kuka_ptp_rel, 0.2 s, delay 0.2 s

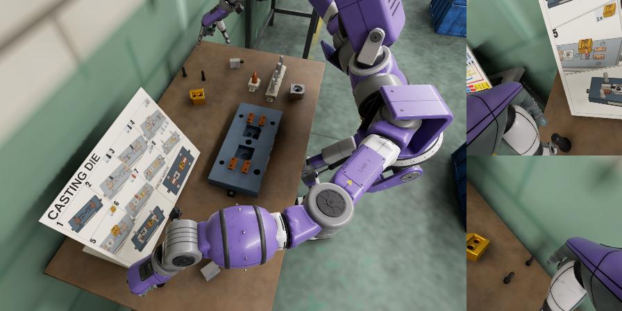R joints 158 73 -117 103 83 -62 31, 552 -361 153, 0 0 -100, 100 0 0, 72, tips 15 -12 123, 15 106 124, 6 44 75, -10 40 66. L joints 122 50 -86 44 77 -56 16, 687 498 76, 0 0 -100, -94 -34 0, 17, tips 15 -24 125, 15 -69 126, 6 -43 75, -10 -41 66. Torso joints 348. Base. Camera 485 636 792, 0 -57 -82, -100 2 -2

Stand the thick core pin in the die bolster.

R: PTP_REL {A1 -0.19, A2 -0.02, A3 -0.10, A4 -0.04, A5 -0.07, A6 0.20, A7 0.02}
R: GRIP(71.5)
L: PTP_REL {A1 -0.21, A2 -0.30, A3 -2.85, A4 -0.53, A5 1.93, A6 2.11, A7 0.23}
L: GRIP(9.8)
L: SET_thumb({thumb_x 0.0, thumb_y -6.3, thumb_z -1.0})
L: SET_index({index_x 0.2, index_y 5.4, index_z -1.0})
L: SET_ring({ring_x 0.0, ring_y 0.0, ring_z -1.2})
SET_torso({t1 1.2})
